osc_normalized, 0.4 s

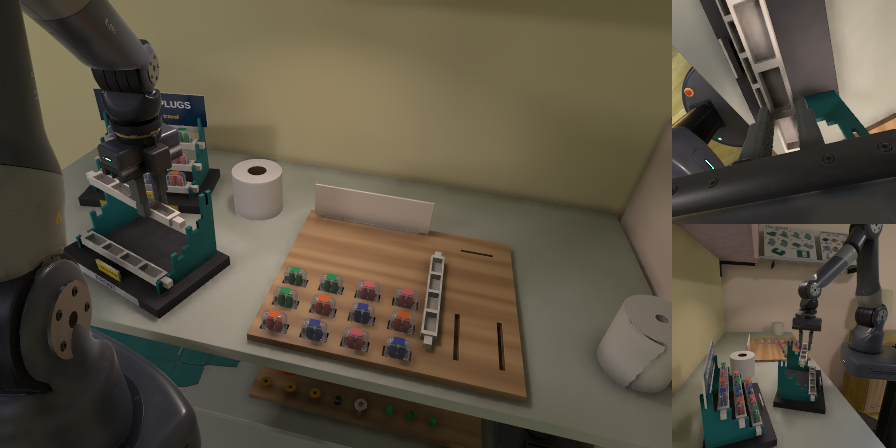R 366 193 897, 1 4 -100, 100 -4 1, 24. Base. Camera -40 -365 1320, 72 39 -58, 50 -86 5

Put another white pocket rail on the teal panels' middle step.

[-0.014, 0.037, -0.246, -0.006, -0.001, 0.015, 0.61, 0.000, 0.000, 0.000]
